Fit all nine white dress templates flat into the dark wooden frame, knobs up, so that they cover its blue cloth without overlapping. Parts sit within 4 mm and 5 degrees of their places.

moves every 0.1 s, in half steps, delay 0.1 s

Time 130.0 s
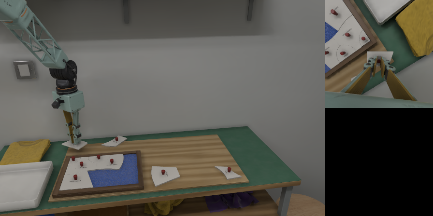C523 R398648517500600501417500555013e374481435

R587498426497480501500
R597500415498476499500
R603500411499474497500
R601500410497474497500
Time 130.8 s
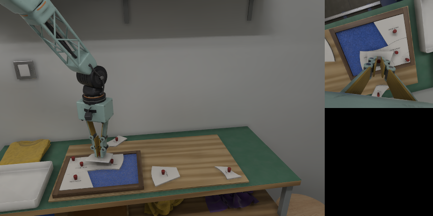C523 R439647482499600502403498523013e396475415

R600500412495474496500
R594500416497476497500
R580506429497480497500
R561512448495486496500
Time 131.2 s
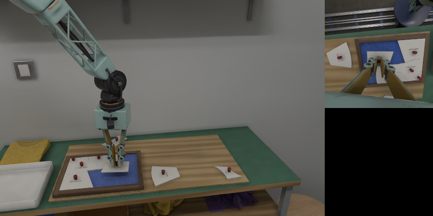C523 R458648465498600502400498506013e406475406

R537512468495490496500
R517508485
R503506497
hold
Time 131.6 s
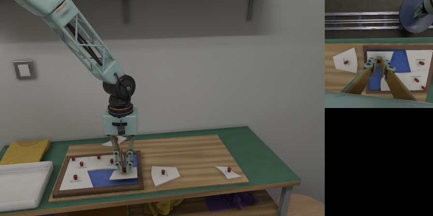C523 R463650460499600500400499501013e409476405

hold
hold
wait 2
R502500501
hold
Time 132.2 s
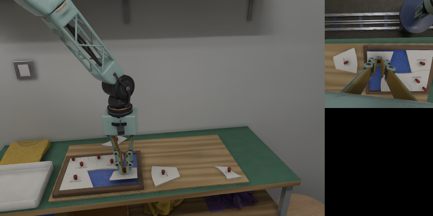C523 R463650460500600500400500501013e409476405

hold
hold
R500510500
R500520500
R500528500
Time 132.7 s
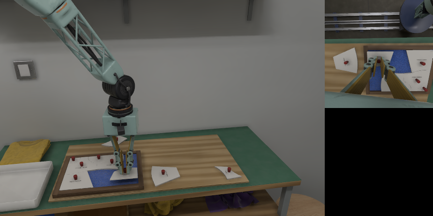C523 R463651461500600500400500501013e410477406

R500524500
R500518500
R500512500
R503508499
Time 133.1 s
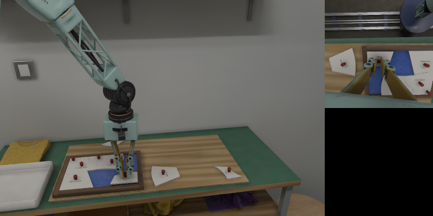C523 R463656460500600500400500501013e412479408

R503506497
hold
R501502498500500500517
hold
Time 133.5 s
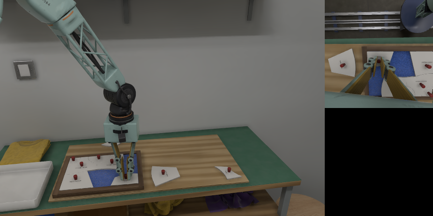C523 R464657460500600500400500501013e413479408

hold
R500500500
hold
hold
R500486500
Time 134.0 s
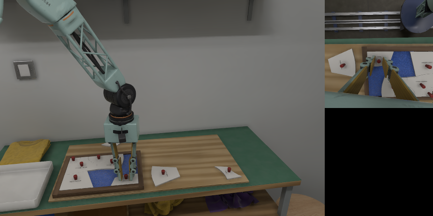C523 R464657460500600500400500501030e413479408

R502474501
R508464501
R523468503
R550482506
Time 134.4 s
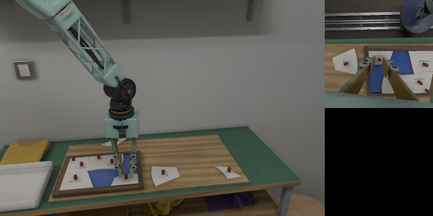C523 R466651460500600500400500501030e411477406

R577496508
R605504514
R621500516
R630502516
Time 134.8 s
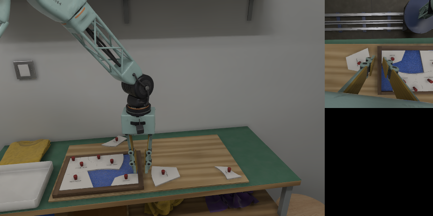C523 R485650463499600499400499501030e422484407

R632502516
R634502517
R636502518
R634502517
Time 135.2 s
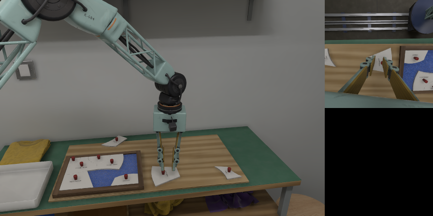C523 R513650466497600499400497501030e438497409

R634504517
R634504517
R634504517
R634504517
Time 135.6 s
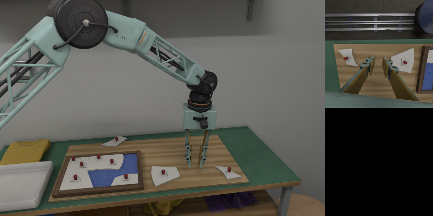C523 R540650470497600499400497501030e454514412

R632506516
R619512515
R600518514
R572520511
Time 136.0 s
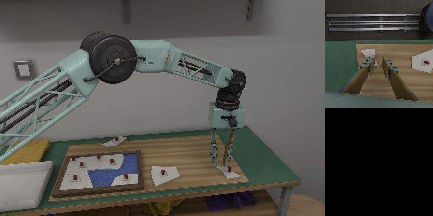C523 R565651473497600499400497501030e469537415

R544518508
R520508504
hold
R500500500
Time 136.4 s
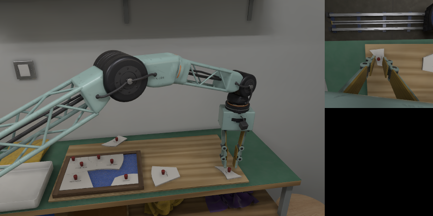C523 R570653474499600499400499501030e472543415

hold
R502504501501498498500
R500514500
R500528500
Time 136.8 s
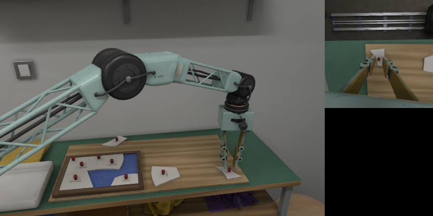C523 R570654474500600500400500500030e472542415

R500532500
R502530501
R500516500
hold
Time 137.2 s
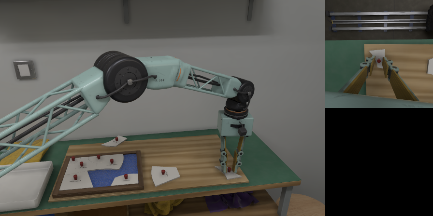C523 R571660474500600500400500500030e473545416

hold
R500500500500500500470
R500502500
hold
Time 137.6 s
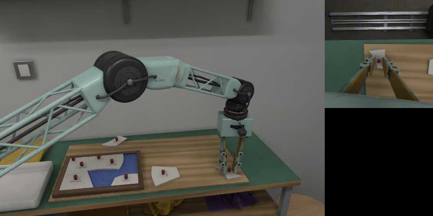C523 R570660474500600500400500500021e473544416

hold
hold
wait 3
R500482500
R497462501
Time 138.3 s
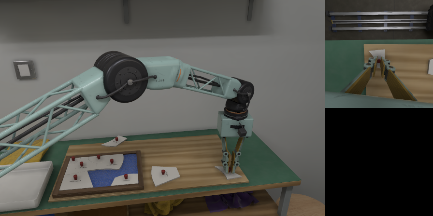C523 R570660474500600500400500500013e472544415

R487440501500496500500
R471438501500488500500
R442456499500476500500
R411480500499466502500
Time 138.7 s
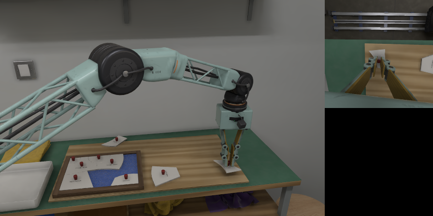C523 R567649474501600500400501495013e467532414

R384496501497456501500
R369496501497450501500
R365496502499448502500
R363498501498448504500
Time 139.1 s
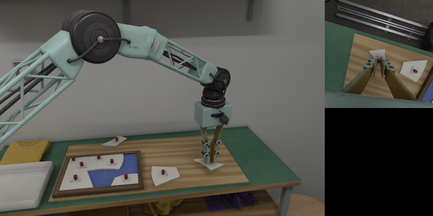C523 R542648474502600501407502463013e450510413

R363496501498446506500
R363498501496446505500
R366498500498448506500
R365500502498448506500
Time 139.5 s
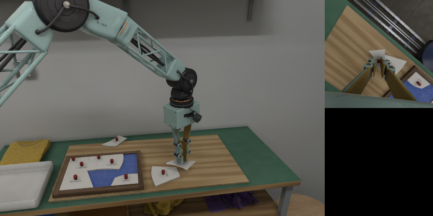C523 R513648474503600501429503430013e433495412

R365498502498446506500
R365498502498446506500
R367498501498448506500
R376500502498452506500
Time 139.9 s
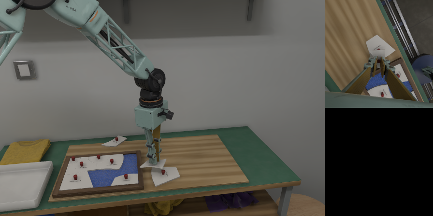C523 R485648474503600501460502408013e417484412

R395506502498458506500
R419510501498468506500
R452512501498480506500
R478508501
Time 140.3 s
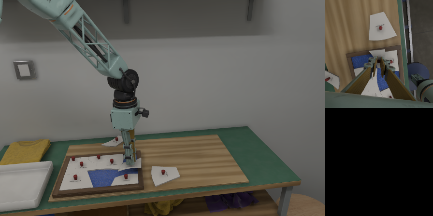C523 R464649474502600500487501401013e408479412

R495504502500498504500
R501502503
hold
R502502501500500500500
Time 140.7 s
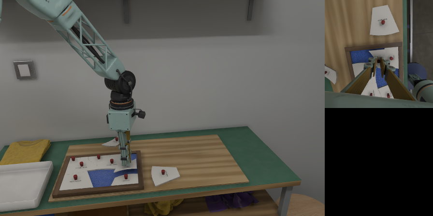C523 R463650474500600500489500401013e409480413

R500502500
R499510502
R501520503
R501528503
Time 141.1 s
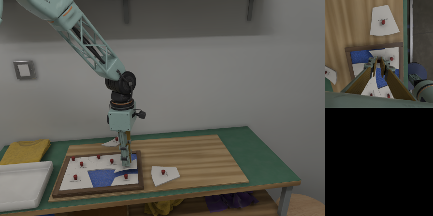C523 R463651475500600500489500401013e410481414

R500526500
R500518500
R500510500
R502506501
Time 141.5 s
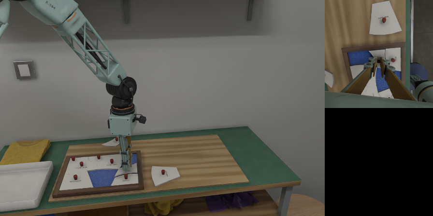C523 R463656475500600500489500401013e412483416

R503506499
hold
R501504498500500500517
hold
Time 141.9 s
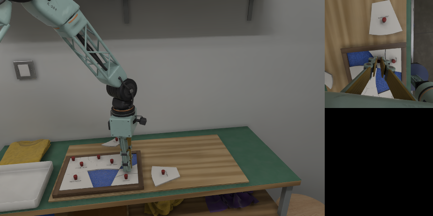C523 R463657475500600500489500401013e412483416

hold
hold
hold
hold
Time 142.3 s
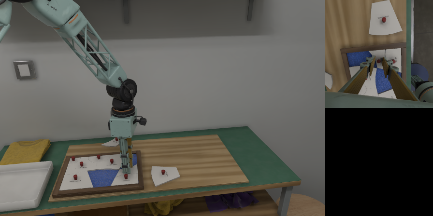C523 R464657474500600500489500401030e412483416

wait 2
R500486500
R499472502
R496464509500506500500
R494468526500514500500
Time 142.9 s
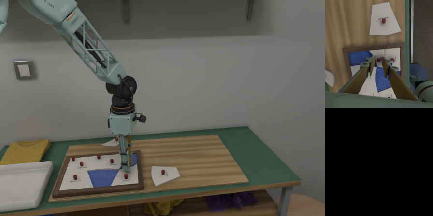C523 R463653475500600500488500401030e410481414

R484480554500530500500
R473494580502546501500
R465504605504558502500
R460502616504566502500
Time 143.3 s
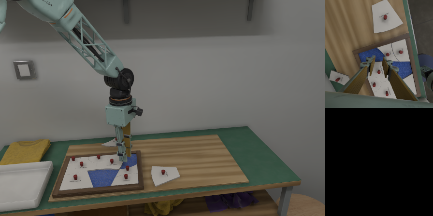C523 R458650490500600501459501409030e407484421

R456500625506568502500
R456502625506570502500
R458500626507572503500
R457504629507572503500
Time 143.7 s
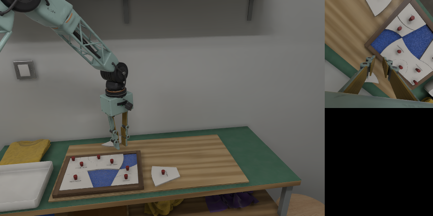C523 R450650516500600502419501441030e402491435

R459508619507566505500
R464514606507558503500
R476516577507544503500
R484514549507526503500
